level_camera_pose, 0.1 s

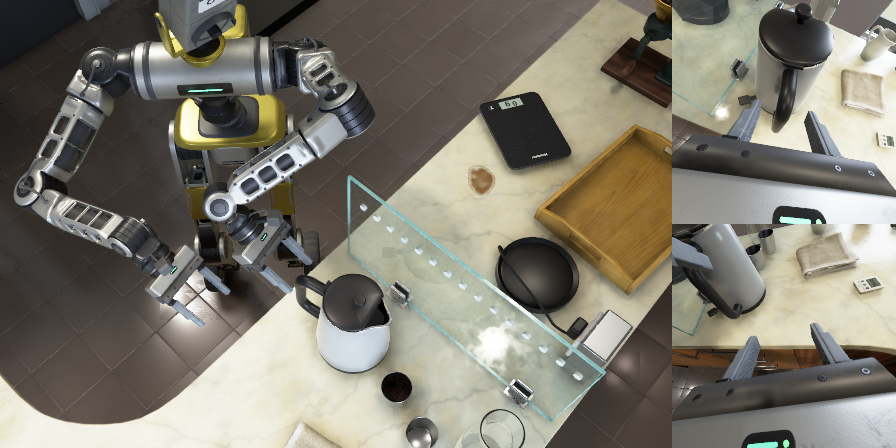R -271 1200 511, 69 58 -44, -53 0 -84, 71. L -99 1149 555, 64 67 -38, -52 0 -86, 61. Camera 1334, -2 86 50, 100 2 0
R432800378569558456447500416071 L475787389564567462448500414061

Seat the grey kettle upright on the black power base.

L478791387565565462449501414061
